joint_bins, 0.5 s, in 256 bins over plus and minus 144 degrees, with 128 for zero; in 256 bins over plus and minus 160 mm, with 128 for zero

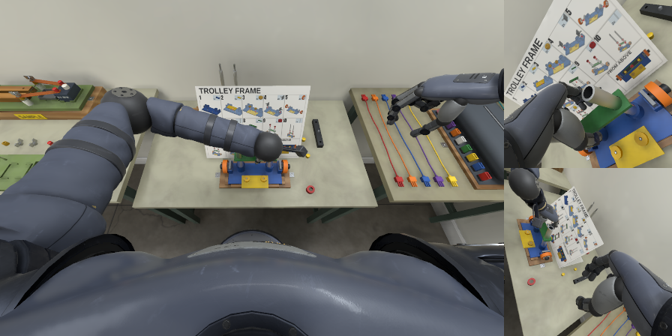R joints 1 68 31 126 95 -91 -8, 381 -351 383, 0 0 -100, 76 65 0, 37, tips 15 21 125, 24 72 126, 7 72 126, -10 40 66, -21 39 59. L joints 76 10 -106 107 37 -94 99, 451 -19 147, 0 19 -98, -100 2 1, 50, tips 16 -14 125, 24 -79 125, 7 -79 126, -10 -41 59, -22 -41 54. Torso joints 720. Base. Head 0 63. Camera 113 0 691, 45 0 -89, 0 -100 0

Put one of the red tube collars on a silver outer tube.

128 128 128 128 128 128 128 97 128 128 128 128 128 128 128 128 128 128 128 128 128 128 128 129 128 130 129 130 126 127 133 127 127 128 128 128 128 128 128 127 128 128 131 128 129 131 128 128 128 128 128 128
